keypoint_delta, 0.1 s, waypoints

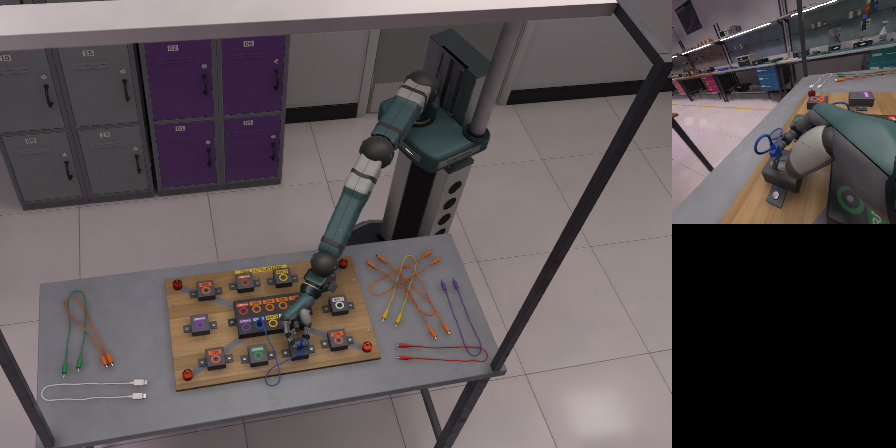R 73 1786 1030, 22 61 -76, -95 -3 -30, 4, tips 14 32 125, 17 58 124, 6 45 63. Base. Camera 1846, 8 77 63, 100 -10 0

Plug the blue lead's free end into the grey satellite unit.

R499513505494484486503485490t501527489i503477489m500500500 B500500500
